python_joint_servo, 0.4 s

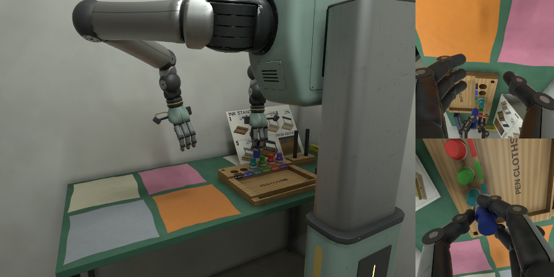R joints 88 27 -110 113 -71 -9 6, 420 -98 156, -1 1 -100, -98 20 1, 28, tips 0 -21 144, 23 -3 146, 0 24 147, -23 3 145. L joints 102 54 -118 119 -62 2 -28, 445 225 214, 0 -17 -98, 100 -2 0, 54, tips 0 37 145, 23 -35 147, 0 -35 146, -23 -35 146. Torso joints 863. Base. Camera -478 554 490, 88 -41 -26, -43 -90 -3
right.servo_j([1.538, 0.464, -1.913, 1.968, -1.245, -0.151, 0.113])
right.gripper.move(0.028)
right.move_thumb(0.000, -0.021, 0.144)
right.move_index(0.023, -0.003, 0.146)
right.move_middle(0.000, 0.024, 0.147)
right.move_ring(-0.023, 0.003, 0.145)
left.servo_j([1.783, 0.941, -2.056, 2.076, -1.083, 0.041, -0.491])
left.gripper.move(0.054)
left.move_thumb(0.000, 0.037, 0.145)
left.move_index(0.023, -0.035, 0.147)
left.move_middle(0.000, -0.035, 0.146)
left.move_ring(-0.023, -0.035, 0.146)
torso.move(0.863)
base.move(0.000, 0.000, 0.000)

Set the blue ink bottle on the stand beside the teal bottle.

right.servo_j([1.491, 0.307, -1.929, 1.736, -1.203, -0.095, -0.138])
right.gripper.move(0.013)
right.move_thumb(0.000, -0.008, 0.139)
right.move_middle(0.000, 0.007, 0.141)
right.move_ring(-0.023, 0.001, 0.144)
left.servo_j([1.783, 0.941, -2.056, 2.077, -1.083, 0.040, -0.490])
left.move_index(0.023, -0.035, 0.146)
